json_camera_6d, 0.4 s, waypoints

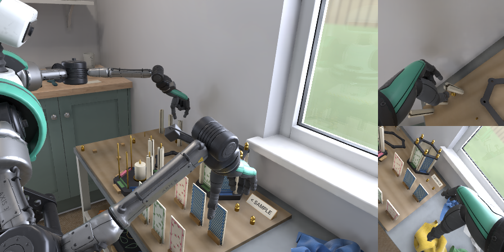R 79 164 662, -5 92 40, 56 -30 77, 96, tips 15 -12 123, 21 106 124, 4 106 125, -13 107 122, -28 104 102. L -40 -47 1347, -5 92 39, -87 16 -47, 20, tips 15 -22 125, 15 -72 126, 6 -43 74, -10 -41 66, -22 -39 60. Base. Camera 637, 4 -92 -38
{"right": {"position": [0.079, 0.164, 0.662], "rotation": [-0.829, -0.259, 0.495, 0.557, -0.303, 0.773], "gripper": 0.096, "thumb": [0.015, -0.012, 0.123], "index": [0.021, 0.106, 0.124], "middle": [0.004, 0.106, 0.125], "ring": [-0.013, 0.107, 0.122], "little": [-0.028, 0.104, 0.102]}, "left": {"position": [-0.040, -0.047, 1.347], "rotation": [0.495, 0.356, -0.793, -0.868, 0.155, -0.473], "gripper": 0.020, "thumb": [0.015, -0.022, 0.125], "index": [0.015, -0.072, 0.126], "middle": [0.006, -0.043, 0.074], "ring": [-0.010, -0.041, 0.066], "little": [-0.022, -0.039, 0.060]}, "base": [0.000, 0.000, 0.000]}

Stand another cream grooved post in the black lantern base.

{"right": {"position": [0.078, 0.164, 0.662], "rotation": [-0.828, -0.255, 0.500, 0.559, -0.305, 0.771], "gripper": 0.096, "thumb": [0.015, -0.012, 0.123], "index": [0.021, 0.106, 0.124], "middle": [0.004, 0.106, 0.125], "ring": [-0.013, 0.107, 0.122], "little": [-0.028, 0.104, 0.102]}, "left": {"position": [-0.040, -0.019, 1.359], "rotation": [0.488, 0.361, -0.794, -0.872, 0.157, -0.464], "gripper": 0.007, "thumb": [0.015, -0.032, 0.125], "index": [0.015, -0.062, 0.126], "middle": [0.006, -0.043, 0.074], "ring": [-0.010, -0.041, 0.065], "little": [-0.021, -0.039, 0.060]}, "base": [0.000, 0.000, 0.000]}
